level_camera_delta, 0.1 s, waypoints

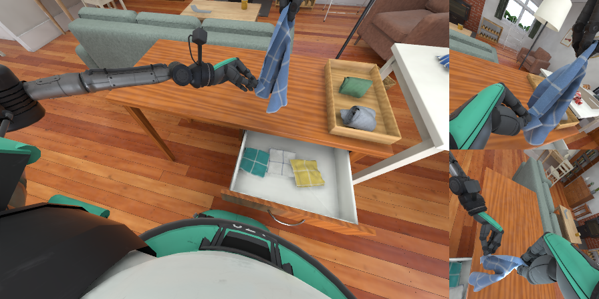R 135 147 420, 17 99 -4, -64 14 76, 0, tips 14 41 125, 20 51 126, 4 48 126, -12 47 122, -27 49 109. L 82 305 404, 87 40 -28, -30 -1 -95, 0, tips 8 -43 123, 18 -42 122, 4 -53 128, -13 -47 122, -28 -49 109. Base. Head 15 54. Camera 1276, -3 87 48, 100 3 0

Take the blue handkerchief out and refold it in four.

R501500500t503521492i500486495m501494497l500500500 L499499500500500500500t508503500i502489502m500496497r500487500l499489500 B500500500 E496501
